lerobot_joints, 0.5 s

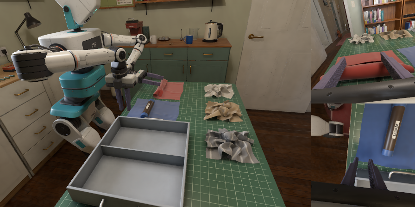R joints 110 57 -109 124 -82 83 -22, 370 -231 83, 0 0 -100, 100 -6 0, 28. L joints 83 37 -136 132 -24 -98 -57, 485 159 64, 98 -6 -19, -6 -100 1, 100. Torso joints 295. Base. Camera 656 -904 508, -17 85 -50, 98 17 -5
{"right_j1.pos": 110.2, "right_j2.pos": 57.3, "right_j3.pos": -108.9, "right_j4.pos": 124.2, "right_j5.pos": -81.9, "right_j6.pos": 82.7, "right_j7.pos": -21.9, "right_grip.pos": 22, "left_j1.pos": 83.4, "left_j2.pos": 37.0, "left_j3.pos": -136.0, "left_j4.pos": 132.3, "left_j5.pos": -24.4, "left_j6.pos": -98.1, "left_j7.pos": -56.7, "left_grip.pos": 78, "t1.pos": 295.4, "forward.pos": 0.0, "left.pos": 0.0, "turn_left.pos": 0.0}

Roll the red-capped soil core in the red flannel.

{"right_j1.pos": 110.2, "right_j2.pos": 57.3, "right_j3.pos": -108.9, "right_j4.pos": 124.1, "right_j5.pos": -81.9, "right_j6.pos": 82.7, "right_j7.pos": -21.9, "right_grip.pos": 22, "left_j1.pos": 78.8, "left_j2.pos": 39.0, "left_j3.pos": -132.5, "left_j4.pos": 130.1, "left_j5.pos": -27.3, "left_j6.pos": -95.7, "left_j7.pos": -59.1, "left_grip.pos": 78, "t1.pos": 295.2, "forward.pos": 0.0, "left.pos": 0.0, "turn_left.pos": 0.0}
